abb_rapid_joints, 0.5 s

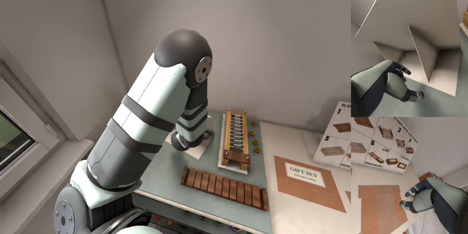R joints 123 19 0 62 15 -15 -3, 688 -420 214, 9 -5 -100, 89 -44 10, 6, tips 13 26 105, 13 52 106, 5 37 62, -8 34 55. L joints 137 -1 4 135 33 22 79, 431 296 128, 23 -11 -97, -42 -91 0, 35, tips 13 -6 104, 12 -72 105, 6 -36 62, -8 -34 56. Torso joints 748. Base. Head 42 45. Camera 115 54 684, 52 48 -71, 68 -74 0
T_ROB_R: MoveAbsJ [122.6,18.8,-0.1,61.8,14.9,-15.2,-3.3], vmax, fine, tool0;
T_ROB_R: g_MoveTo 6.1;
T_ROB_R: Set_thumb [12.6,25.8,104.8];
T_ROB_R: Set_index [12.8,52.4,105.5];
T_ROB_R: Set_middle [5.1,36.6,62.4];
T_ROB_R: Set_ring [-8.4,33.8,55.2];
T_ROB_L: MoveAbsJ [137.3,-1.4,3.6,134.6,32.8,21.7,79.0], vmax, fine, tool0;
T_ROB_L: g_MoveTo 35.2;
T_ROB_L: Set_thumb [12.9,-6.4,104.5];
T_ROB_L: Set_index [12.5,-72.1,105.4];
T_ROB_L: Set_middle [5.5,-36.4,62.4];
T_ROB_L: Set_ring [-8.4,-34.0,55.5];
Set_torso [748.3];
Set_base [0.0,0.0,0.0];
Set_head [42.5,44.9];

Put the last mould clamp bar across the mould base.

T_ROB_R: g_MoveTo 6.3;
T_ROB_R: Set_thumb [12.4,25.3,104.3];
T_ROB_R: Set_index [13.0,53.0,104.8];
T_ROB_R: Set_middle [4.7,36.9,61.7];
T_ROB_R: Set_ring [-8.4,33.8,54.6];
T_ROB_L: MoveAbsJ [136.0,8.9,-10.2,132.2,33.2,14.7,79.9], vmax, fine, tool0;
T_ROB_L: Set_thumb [12.9,-6.0,104.5];
T_ROB_L: Set_index [12.5,-72.3,105.4];
T_ROB_L: Set_middle [5.5,-36.4,62.5];
T_ROB_L: Set_ring [-8.4,-34.0,55.6];
Set_head [42.4,44.9];
